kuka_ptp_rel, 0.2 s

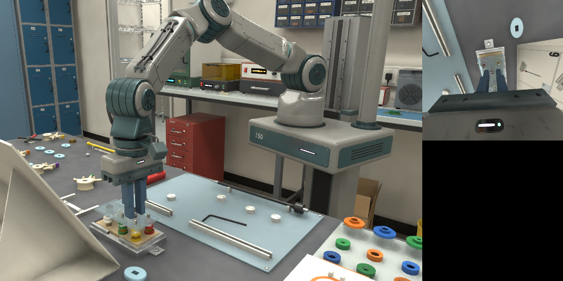R joints 7 63 36 70 -38 58 -69, 688 134 68, 1 0 -100, 97 23 1, 15. Torso joints 543. Camera 922 724 385, -56 -79 -27, -82 57 2

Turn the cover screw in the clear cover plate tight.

PTP_REL {A1 1.83, A2 1.70, A3 4.23, A4 -0.42, A5 -4.33, A6 1.92, A7 -20.33}
